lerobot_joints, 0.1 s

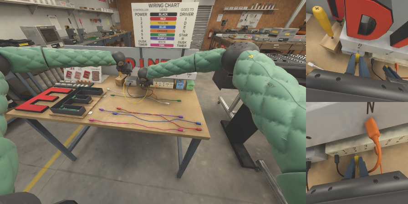R joints 103 6 -115 82 -117 61 -91, 940 172 919, 64 0 -77, 0 -100 0, 12. L joints 110 52 -114 100 -113 55 -122, 936 334 1015, 64 1 -77, 1 -100 0, 12. Torso joints 600. Base. Head 8 38. Camera 151 17 1371, 77 11 -63, 14 -99 0
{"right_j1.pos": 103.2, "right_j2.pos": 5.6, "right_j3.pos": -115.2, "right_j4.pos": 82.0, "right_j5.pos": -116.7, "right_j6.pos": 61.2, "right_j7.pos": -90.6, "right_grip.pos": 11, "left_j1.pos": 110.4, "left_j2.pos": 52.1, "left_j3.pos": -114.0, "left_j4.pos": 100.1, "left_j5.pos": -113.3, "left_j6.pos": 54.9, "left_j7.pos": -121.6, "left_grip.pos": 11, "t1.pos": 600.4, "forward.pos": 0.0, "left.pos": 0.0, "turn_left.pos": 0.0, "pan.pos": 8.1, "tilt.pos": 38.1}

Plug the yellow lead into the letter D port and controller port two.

{"right_j1.pos": 102.8, "right_j2.pos": 5.5, "right_j3.pos": -115.4, "right_j4.pos": 81.8, "right_j5.pos": -117.1, "right_j6.pos": 61.0, "right_j7.pos": -90.3, "right_grip.pos": 0, "left_j1.pos": 110.1, "left_j2.pos": 51.8, "left_j3.pos": -114.0, "left_j4.pos": 99.6, "left_j5.pos": -113.5, "left_j6.pos": 54.6, "left_j7.pos": -121.6, "left_grip.pos": 0, "t1.pos": 600.5, "forward.pos": 0.1, "left.pos": -0.1, "turn_left.pos": 0.0, "pan.pos": 8.1, "tilt.pos": 38.1}
